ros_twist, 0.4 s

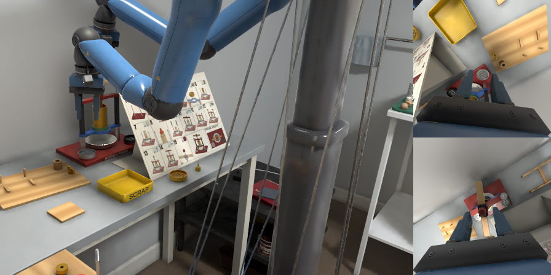R 622 82 313, 27 -2 -96, -33 -94 -7, 48. L 507 218 195, 4 1 -100, 71 71 3, 39. Base. Camera -467 909 595, 56 -74 -37, -78 -62 6

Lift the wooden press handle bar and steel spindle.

right_twist: {linear: {x: 0.015, y: 0.001, z: 0.000}, angular: {x: -0.10, y: 0.17, z: 0.01}}
right_gripper: {position: 0.048}
left_twist: {linear: {x: 0.000, y: 0.000, z: 0.000}, angular: {x: 0.00, y: 0.00, z: 0.00}}
left_gripper: {position: 0.039}
cmd_vel: {linear: {x: 0.000, y: 0.000}, angular: {z: 0.000}}
